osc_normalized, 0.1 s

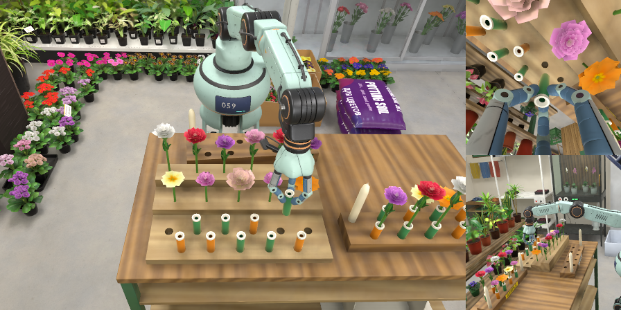R 713 117 162, 13 2 -99, -24 97 -2, 15, tips 0 -16 146, 13 8 146, -13 7 146. Base. Camera 1262 -60 820, -73 4 -69, 3 100 3

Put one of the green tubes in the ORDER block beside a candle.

[-0.067, 0.045, 0.125, -0.005, 0.009, 0.023, 1.00, 0.000, 0.000, 0.000, 0.000, 0.000, 0.000, 0.000, 0.000, 0.000, 0.000, 0.000, 0.000]
